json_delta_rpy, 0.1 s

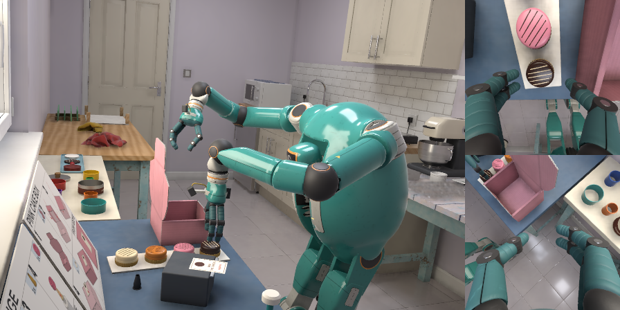R 500 -272 238, 35 42 -84, 77 -64 0, 44, tips 0 -31 146, 12 30 147, -12 30 147. L 505 141 73, 6 3 -100, -10 -99 -4, 74, tips 0 46 145, 12 -45 147, -12 -45 147. Base. Camera 894 1283 560, -35 -91 -21, -94 34 9

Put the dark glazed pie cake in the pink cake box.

{"left": {"position": {"x": -0.2, "y": 0.8, "z": -9.1}, "grip": 0.57}}
